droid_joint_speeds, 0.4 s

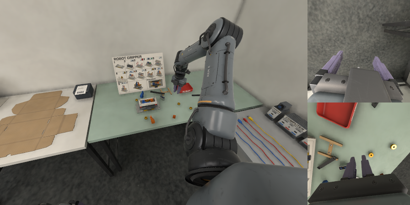R joints 17 128 -83 86 -29 40 21, 66 -795 895, 1 -1 -100, -81 58 -1, 20. L joints 27 -12 -37 83 18 -114 22, 488 -49 775, 0 0 -100, 0 -100 0, 94. Torso joints 309. Base. Head -84 44. Camera 169 -82 1447, 8 -72 -69, -99 -10 0

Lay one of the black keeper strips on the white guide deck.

[0.47, -0.23, -0.62, -0.64, -0.10, 0.25, 0.60, 0.79, 0.00, 0.00, 0.00, 0.00, 0.00, 0.00, 0.00, 0.00, 0.000, 0.000, 0.000, 0.000, 0.00, 0.00]
